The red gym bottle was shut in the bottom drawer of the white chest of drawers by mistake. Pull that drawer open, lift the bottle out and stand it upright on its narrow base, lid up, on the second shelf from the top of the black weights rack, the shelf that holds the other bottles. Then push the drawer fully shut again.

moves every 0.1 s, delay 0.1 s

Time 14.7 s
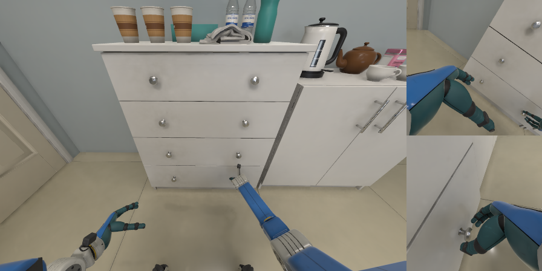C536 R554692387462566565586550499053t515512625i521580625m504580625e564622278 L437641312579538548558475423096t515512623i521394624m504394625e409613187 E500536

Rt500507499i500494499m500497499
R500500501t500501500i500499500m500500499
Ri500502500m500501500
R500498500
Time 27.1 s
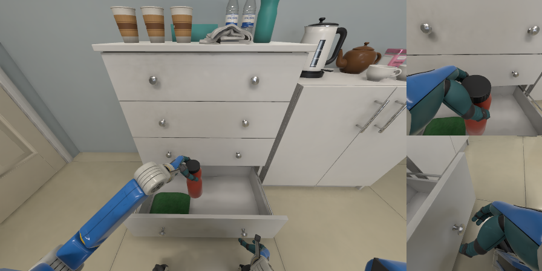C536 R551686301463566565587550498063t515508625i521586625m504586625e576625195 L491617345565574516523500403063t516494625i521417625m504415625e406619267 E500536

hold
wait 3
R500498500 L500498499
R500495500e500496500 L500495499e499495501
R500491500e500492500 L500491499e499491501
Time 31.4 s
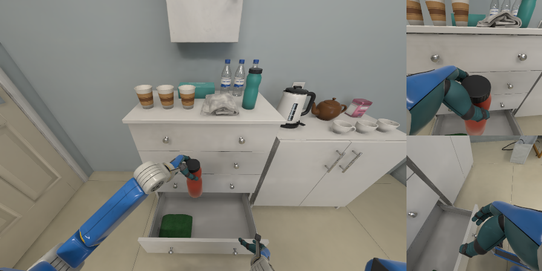C536 R551685301463566565587550498063t515508625i521586625m504586625e576625195 L491615345565574516523500403063t515494625i521417625m504415625e406618267 E500536

R500493500e500493500 L500492499e500493499
R500496500
hold
hold
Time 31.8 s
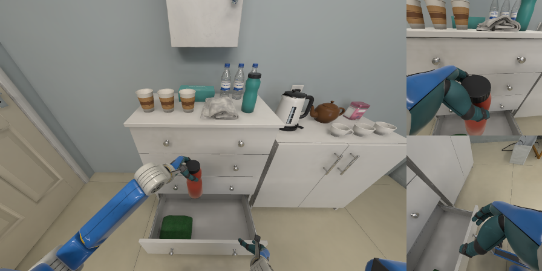C536 R551686301463567565587550498063t515508625i521586625m504586625e576625195 L491617345565574516523500403063t515494625i521417625m504415625e406619266 E500536

R500498499
R500497499 L500497499
R500494499e500496500 L500494499e500495501
R500491499e500491500 L500490499e500491500
R500488499e500487500 L500486499e500487500
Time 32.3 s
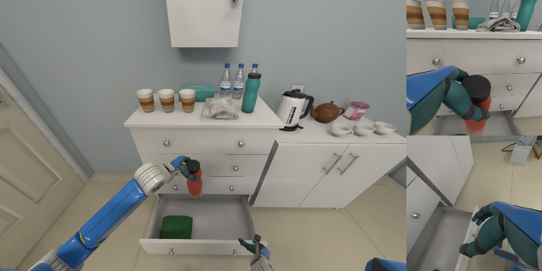C536 R551686301463566565587550498063t515508625i521586625m504586625e576626195 L491616345565574516523500403063t515494625i521417625m504415625e406619267 E500536

R500484500e500485500 L500483499e500484500
R500480500e500482500 L500480499e500481501
R500476500e500480500 L500476499e500479502
R500474499e500479499 L500473499e501479503
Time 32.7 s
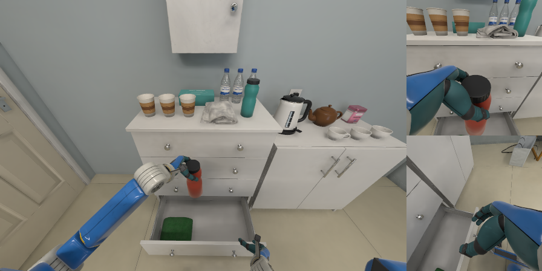C536 R551686301463566565587550498063t515508625i521586625m504586625e576626195 L491616345565574516523500403063t515494625i521417625m504415625e406619267 E500536

R500474499e500479499 L500473499e501479503
R500477499e500480500 L500477499e500479501
R500479499e500480500 L500479499e500479500
R500479499e500480500 L500479499e500480500
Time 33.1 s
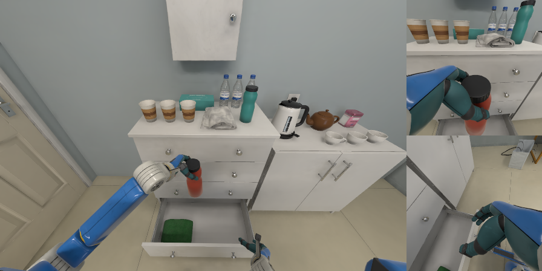C536 R551684301463567565587550498063t515508625i521586625m504586625e576626195 L491615345565574516523500403063t515494625i521417625m504415625e406619268 E500536

R500478499e500480500 L500478499e500480500
R500480499e500480500 L500479499e500480500
R500479499e500480500 L500478499e500480500
R500479500e500480500 L500479499e500480500
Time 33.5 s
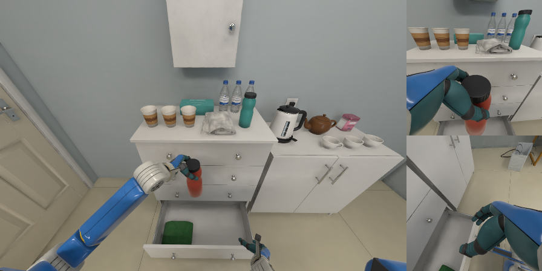C536 R551684301463567565587550498063t515508625i521586625m504586625e576626194 L491615345565574516523500403063t515494625i521417625m504415625e406619268 E500536

R500478500e500480500 L500478499e500479501
R500479499e500480500 L500478499e500480500
R500479499e500480500 L500478499e500480500
R500480499e500480500 L500479499e500480500
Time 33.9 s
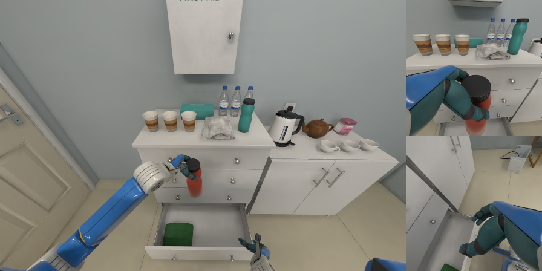C536 R551684301463566565587550498063t515508625i521586625m504586625e576626194 L491615345565574516523500403063t515494625i521417625m504415625e406619268 E500536

R500478499e500480500 L500478499e500480501
R500478499e500480500 L500478499e500480501
R501479499e500480500 L500478499e500480500
R501480500e500480501 L500480499e500480499
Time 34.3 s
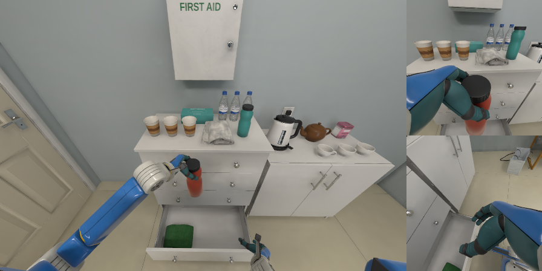C536 R551684301463566565587550498063t515508625i521586625m504586625e576626194 L491615345565574516523500403063t515494625i521417625m504415625e406619268 E500536

R500478500e500479500 L500478499e500479500
R500479499e500480500 L500479498e500480500
R500479499e500480500 L500478498e500480501
R500479499e500480500 L500479499e500480500
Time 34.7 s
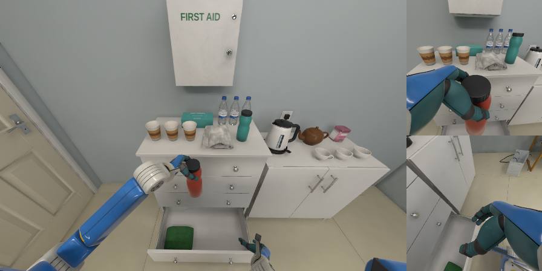C536 R551684301463566565587550498063t515508625i521586625m504586625e576626194 L491615345565574516523500403063t515494625i521417625m504415625e406619267 E500536

R500479499e500480500 L500479499e501480500
R500479499e500480500 L500478499e501480500
R500478499e500480500 L500477499e500479501
R500479499e500480500 L500478499e500480501
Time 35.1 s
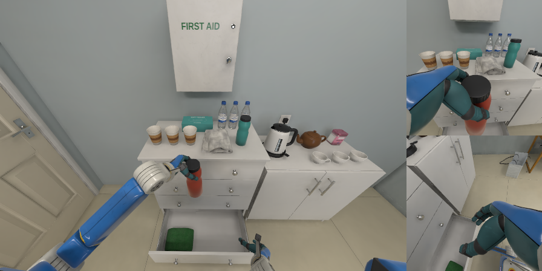C536 R551684301463566565587550498063t515508625i521586625m504586625e576626194 L491615345565574516523500403063t515494625i521417625m504415625e406619267 E500536

R500480499e500480500 L500479499e500480500
R500479499e500479500 L500478499e500480500
R500478499e500479500 L500478498e500479500
R500477499e500479500 L500478498e500479500
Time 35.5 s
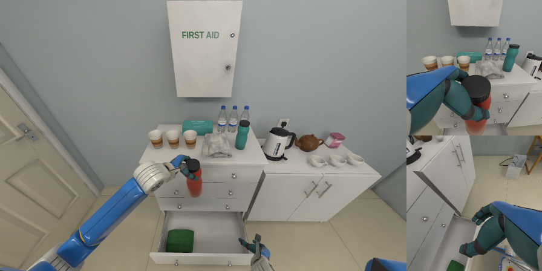C536 R551684301463566565587550498063t515508625i521586625m504586625e576626194 L491615345565574516523500403063t515494625i521417625m504415625e406619267 E500536

R500480499e500480501 L500480499e500480500
R500483499e500481501 L500483499e500481498
R500487500e500483501 L500486499e500484498
R500491499e500489501 L501490499e500490499
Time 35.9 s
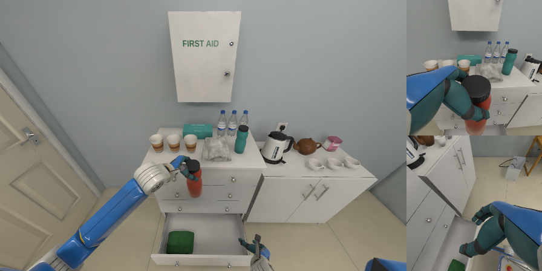C536 R551686301463566565587550498063t515508625i521586625m504586625e576626195 L491616345565574516523500403063t515494625i521417625m504415625e406619267 E500536

R500494499 L501494499
hold
hold
hold
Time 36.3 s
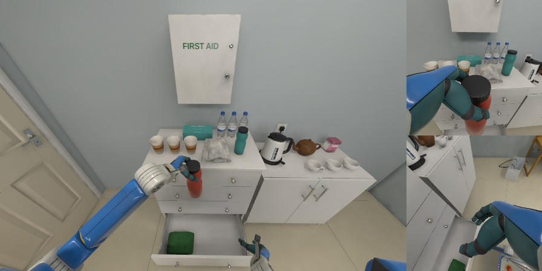C536 R551686301463567565587550498063t515508625i521586625m504586625e576625195 L491617345565574516523500403063t515494625i521417625m504415625e406618267 E500536

hold
B496502504
L500498498 B487506516
R499498498 B474511531
B462515544
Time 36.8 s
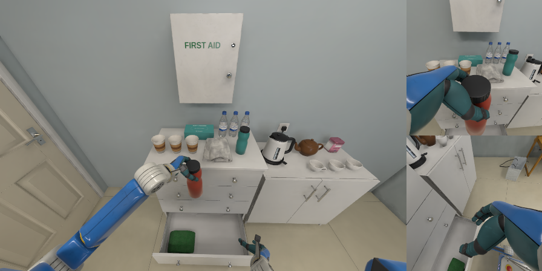C536 R550686300463567565586550498063t515508625i521586625m504586625e575625193 L490617344565575515523500403063t515494625i521417625m504415625e405618265 E500536

B453519554
B447521562
B445522564
B445521563
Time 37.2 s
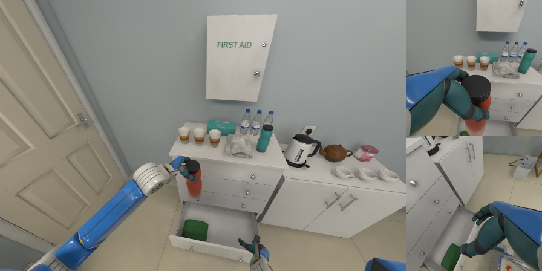C536 R551686301463566565587550498063t515508625i521586625m504586625e575625194 L490616345565574516523500403063t515494625i521417625m504415625e405618266 E500536

B450519558
B458516550
B470512536
B482507521
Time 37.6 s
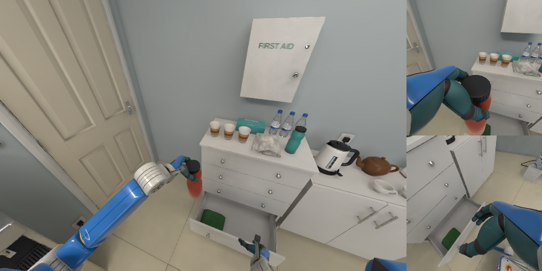C536 R552686302463566565587549498063t515508625i521586625m504586625e578625196 L492616345565574516523500403063t515494625i521417625m504415625e408619268 E500536

B492504511
B493508513
L502500504499500500500 B484518525
B474528539
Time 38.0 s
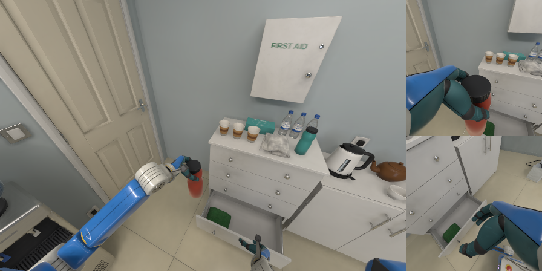C536 R551686301463566565587550498063t515508625i521586625m504586625e576625194 L491617345565575515523500403063t515494625i521417625m504415625e406619267 E500536

B467535551
B461540560
B457542564
L498499499 B457541564
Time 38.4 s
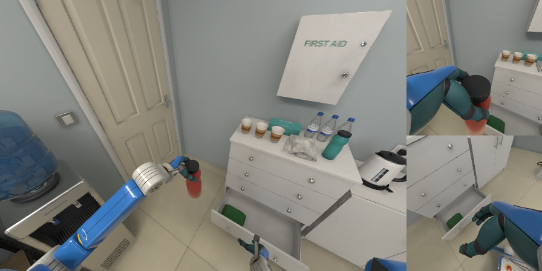C536 R549686301463566565587550498063t515508625i521586625m504586625e573625194 L489616345565574515523500403063t515494625i521417625m504415625e403618266 E500536

B461537560
B467531551
B475524538
B485515524
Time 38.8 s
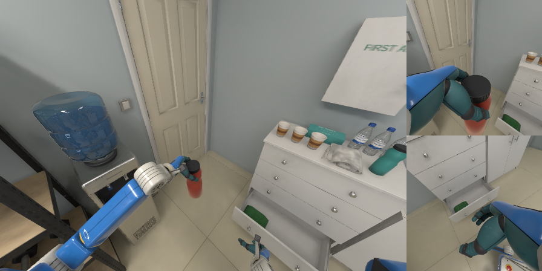C536 R553685301464567565587549498063t515508625i521586625m504586625e579625195 L492616345566574515523499403063t515494625i521417625m504415625e409618267 E500536

B494507511
B496510512
B492521524
B487534539
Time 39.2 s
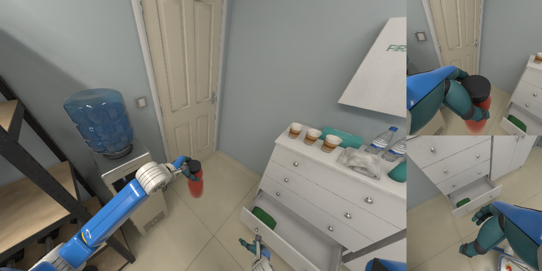C536 R552686301463566565587550498063t515508625i521586625m504586625e577625195 L492616345565574515523500403063t515494625i521417625m504415625e407619267 E500536

B482544552
B478551561
B476554566
B477553565
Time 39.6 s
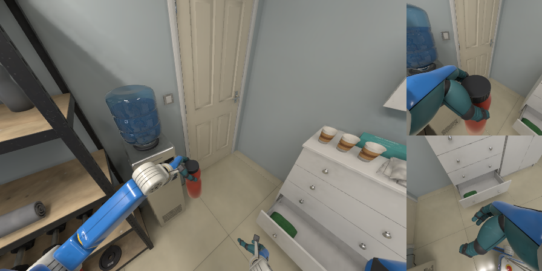C536 R548686301462566565586550498063t515508625i521586625m504586625e572625194 L488617345565575515523500403063t515494625i521417625m504415625e401618265 E500536

B479548561
B481542553
B485532541
B491520526
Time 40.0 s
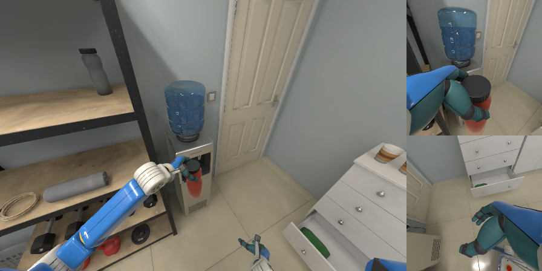C536 R553685301464567565587549498063t515508625i521586625m504586625e579625194 L492617345566574515523499403063t515494625i521417625m504415625e409618266 E500536

B496509513
B500510511
B501521522
B501536537
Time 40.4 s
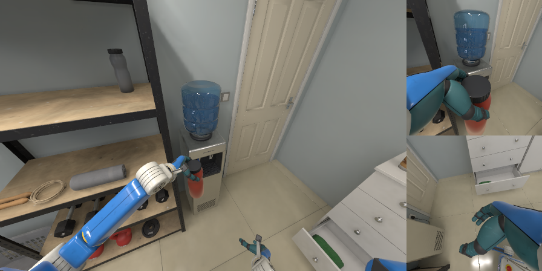C536 R553686302463566565587550498063t515508625i521586625m504586625e578625195 L492616345565574515523500403063t515494625i521417625m504415625e408619268 E500536

B500548550
B499557559
B499560564
B499560565
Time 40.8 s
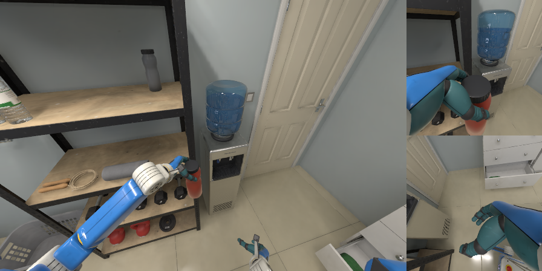C536 R548686301462566565586551499063t515508625i521586625m504586625e570625194 L488617345565575515523500403063t515494625i521417625m504415625e400618265 E500536

B499554560
B499547552
B500536541
B500523527
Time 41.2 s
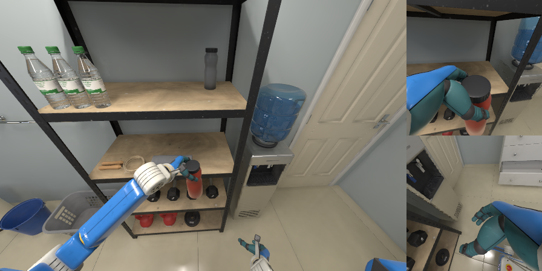C536 R553685301464567565587549498063t515508625i521586625m504586625e579625194 L492617345566574515523499403063t515494625i521417625m504415625e410618266 E500536

hold
hold
hold
hold
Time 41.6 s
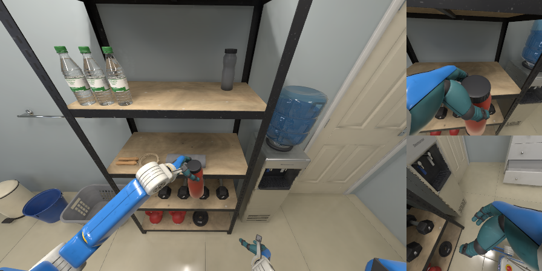C536 R554686301464567565587549498063t515508625i521585625m504586625e580625195 L493616345566574515523499403063t515494625i521417625m504415625e411619267 E500536

hold
hold
hold
hold
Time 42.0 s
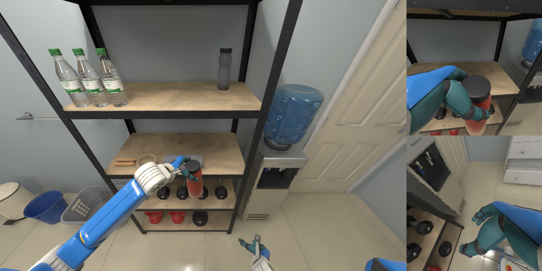C536 R551686301463566565587550498063t515508625i521585625m504586625e575625195 L490617345565574515523500403063t515494625i521417625m504415625e405618267 E500536

hold
hold
L501489501500498500500
L498478504500496500500
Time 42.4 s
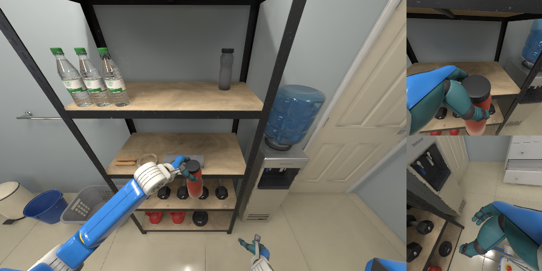C536 R551686301463567565587550498063t515508625i521585625m504586625e576625195 L491617345565574515523499403063t515494625i521417625m504415625e406618266 E500536

L496468507500494500500
L495460510500493500500
L495453512500491501500
L495450512500491501500
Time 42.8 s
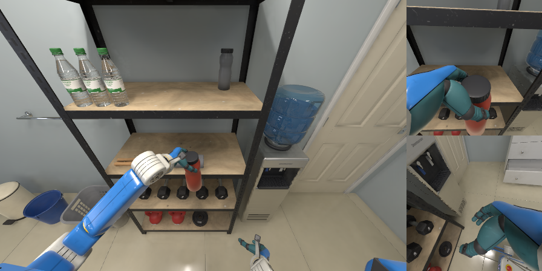C536 R551686301463566565587550498063t515508625i521585625m504586625e576625195 L489604349564574520531499405063t515494625i521417625m504415625e409615275 E500536

L495449510501491500500e511475536
L494448507501491500500e510472536
L494448503500492500500e512470534
L493447500500493500500
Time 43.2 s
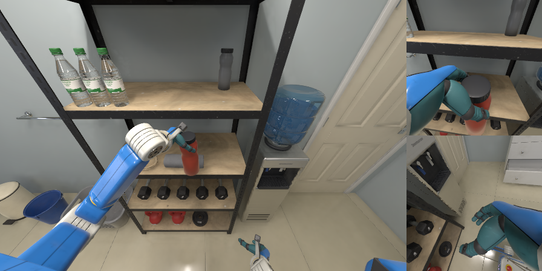C536 R551686301463566565587550498063t515508625i521585625m504586625e576625195 L486582354560574530544500410063t515494625i521417625m504415625e414605290 E500536

L494447498500493501500e506460531
L494448498500493501500t504455489e494447529
L493447498500493500500e486438524
L492447498500493500500e484435518
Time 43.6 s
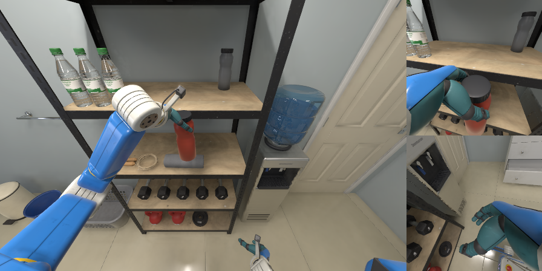C536 R551686301463566565587550498063t515508625i521585625m504586625e576625194 L483560354556575536554500416063t515494625i521417625m504415625e416587304 E500536

L493446497500493500500e485433512
L493446497500493500500e486432505
Re500499501 L493446497501493500500e489434499
L494448499501494500500e491437494
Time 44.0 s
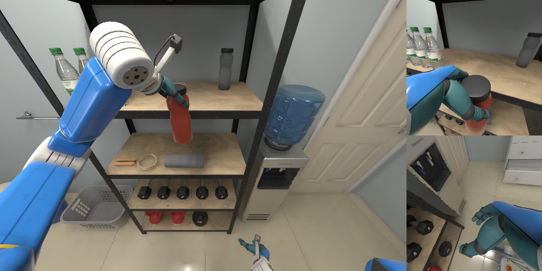C536 R551686301463567565587550498063t515508625i521585625m504586625e576625194 L480538354552575542563500422063t515494624i521417625m504415625e410558309 E500536

L495452507500494500500e494441490
L494455518500494500500e497446488
L496472533e499460489
L498488545500499500500e503478495
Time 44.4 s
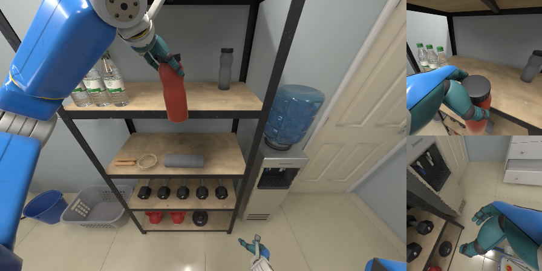C536 R551686301463566565587550498063t515508625i521585625m504586625e576625195 L478517359548575546570500428063t515494624i521417625m504415625e408532306 E500536

L498498551501499500500e510493503
L499501553
L500503551
L501503546
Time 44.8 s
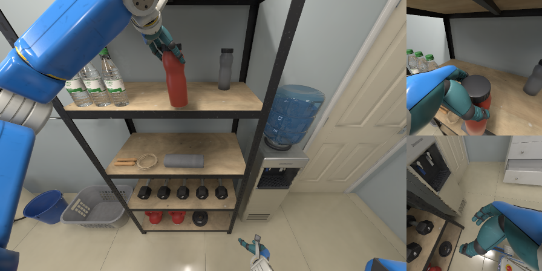C536 R551686301463566565587550498063t515508625i521585625m504586625e576625195 L477514380547575547571500430063t516494624i521417625m504415625e412526306 E500536

L501505538
L501508530
L500512520
L500513513
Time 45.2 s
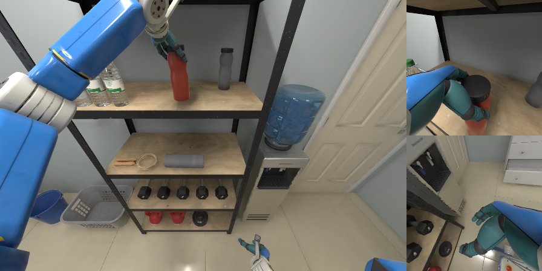C536 R551686301463566565587550498063t515508625i521585625m504586625e576625194 L477516398547575547571500430063t516494624i521417625m504415625e420527310 E500536

L500508506
L500502501
hold
hold
